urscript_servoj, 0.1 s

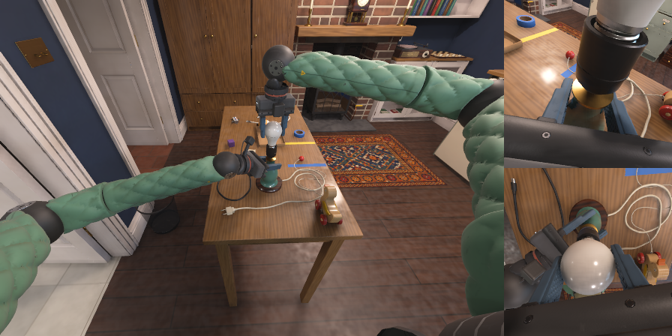R joints 96 52 -87 115 -84 95 65, 699 -219 240, 0 0 -100, -2 -100 0, 58. L joints 66 25 -83 110 -134 26 -157, 704 -236 103, 29 -89 -34, -95 -31 0, 40. Torso joints 591. Camera 147 -22 579, 74 -17 -65, -22 -97 0
servoj([1.6758, 0.9051, -1.5121, 2.0028, -1.4589, 1.6652, 1.1294]) # right
rq_move(120) # right
servoj([1.1493, 0.4431, -1.4422, 1.9163, -2.3457, 0.4500, -2.7324]) # left
rq_move(162) # left
set_torso([0.591])

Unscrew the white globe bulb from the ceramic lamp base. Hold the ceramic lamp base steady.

servoj([1.6732, 0.9051, -1.5033, 2.0021, -1.4550, 1.6738, 0.6411]) # right
rq_move(133) # right
servoj([1.1523, 0.4437, -1.4436, 1.9170, -2.3422, 0.4504, -2.7335]) # left
rq_move(185) # left
